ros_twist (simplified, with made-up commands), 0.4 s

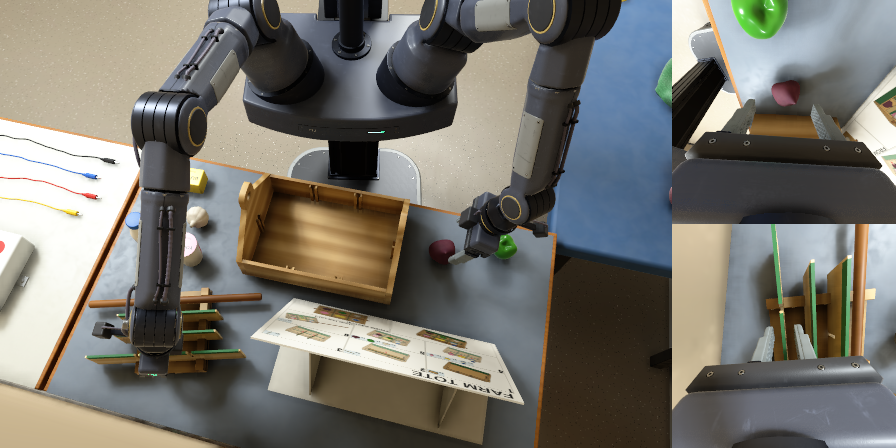R 657 -353 862, 2 -31 -95, -100 -8 0, 29. L 405 234 884, -8 -33 -94, 97 -23 -1, 81. Base. Camera 860 35 1892, -43 -5 -90, -5 100 -3

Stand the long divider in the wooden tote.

right_twist: {linear: {x: 0.000, y: 0.000, z: 0.000}, angular: {x: 0.00, y: 0.00, z: 0.00}}
right_gripper: {position: 0.000}
left_twist: {linear: {x: 0.000, y: 0.000, z: 0.000}, angular: {x: 0.00, y: 0.00, z: 0.00}}
left_gripper: {position: 0.081}
cmd_vel: {linear: {x: 0.000, y: 0.000}, angular: {z: 0.000}}
